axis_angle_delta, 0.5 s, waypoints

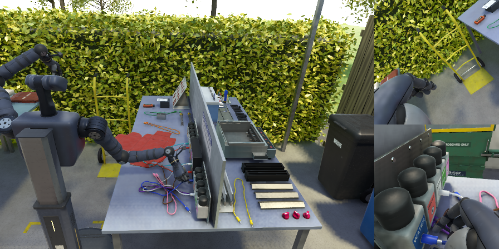R 73 -756 71, -2 -64 -77, -100 4 0, 7, tips 9 34 122, 15 68 126, 6 45 63, -10 43 56, -22 42 51. L 530 142 589, 0 0 -100, -100 0 0, 96, tips 15 12 123, 21 -106 124, 4 -106 125, -13 -107 122, -28 -104 102. Base. Camera -1145 -632 1081, 89 -7 -45, -6 -100 4

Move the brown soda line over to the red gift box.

right position: -4.3 5.7 2.4; rotation: 1.00 -0.01 0.07 11.2; gripper: 0.9; thumb: 0.4 -0.4 0.1; index: 0.0 -0.2 -0.1; middle: 0.0 -0.1 0.3; ring: 0.0 -0.1 0.4; little: 0.0 -0.1 0.3
left position: -0.1 0.0 0.0
